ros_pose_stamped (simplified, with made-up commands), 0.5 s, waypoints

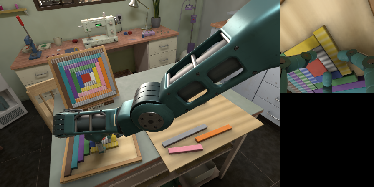R 496 227 48, 20 -10 -97, -3 99 -11, 44, tips 0 -30 153, 26 15 153, -26 15 152. Base. Camera 73 330 583, 64 -48 -60, -64 -76 -7
pose: {position: {x: 0.4959, y: 0.2274, z: 0.0480}, orientation: {x: -0.022, y: 0.993, z: -0.054, w: 0.101}}
gripper: {position: 0.0436}
thumb: {thumb_x: 0.0000, thumb_y: -0.0301, thumb_z: 0.1526}
index: {index_x: 0.0261, index_y: 0.0150, index_z: 0.1527}
middle: {middle_x: -0.0261, middle_y: 0.0151, middle_z: 0.1521}
base: {forward: 0.0000, left: 0.0000, turn_left: 0.000}

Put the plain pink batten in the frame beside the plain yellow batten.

pose: {position: {x: 0.4956, y: 0.2277, z: 0.1125}, orientation: {x: -0.022, y: 0.993, z: -0.054, w: 0.101}}
gripper: {position: 0.0441}
thumb: {thumb_x: 0.0000, thumb_y: -0.0301, thumb_z: 0.1529}
index: {index_x: 0.0258, index_y: 0.0149, index_z: 0.1525}
middle: {middle_x: -0.0257, middle_y: 0.0152, middle_z: 0.1527}
base: {forward: 0.0001, left: 0.0000, turn_left: 0.000}
